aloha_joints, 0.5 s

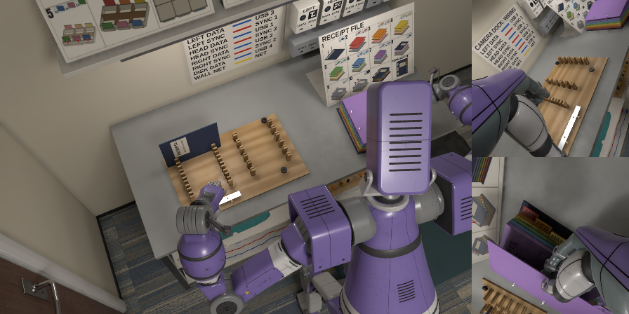R joints 79 66 -65 65 -44 75 -105, 513 -321 102, 12 99 -1, 6 -2 -100, 0, tips 16 42 122, 23 55 124, 7 54 123, -10 43 56. L joints 4 56 84 126 107 -115 -14, 240 420 301, 0 0 -100, -86 51 0, 96, tips 15 12 123, 21 -106 124, 4 -106 125, -13 -107 122. Torso joints 402. Base. Camera -190 449 1432, 45 -10 -89, -29 -96 -4
[0.062, 0.981, 1.460, 2.196, 1.871, -2.001, -0.245, 1.00, 0.015, 0.012, 0.123, 0.021, -0.106, 0.124, 0.004, -0.106, 0.125, -0.013, -0.107, 0.122, 1.374, 1.148, -1.130, 1.129, -0.772, 1.304, -1.827, 0.00, 0.016, 0.042, 0.122, 0.023, 0.055, 0.124, 0.007, 0.054, 0.123, -0.010, 0.043, 0.056, 0.402, 0.000, 0.000, 0.000]

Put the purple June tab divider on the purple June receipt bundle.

[0.062, 0.981, 1.460, 2.196, 1.870, -2.001, -0.245, 1.00, 0.015, 0.012, 0.123, 0.021, -0.106, 0.124, 0.004, -0.106, 0.125, -0.013, -0.107, 0.122, 1.423, 1.188, -1.162, 1.242, -0.904, 1.239, -1.718, 0.00, 0.016, 0.041, 0.122, 0.023, 0.056, 0.124, 0.007, 0.056, 0.123, -0.010, 0.043, 0.056, 0.402, 0.000, 0.000, 0.000]
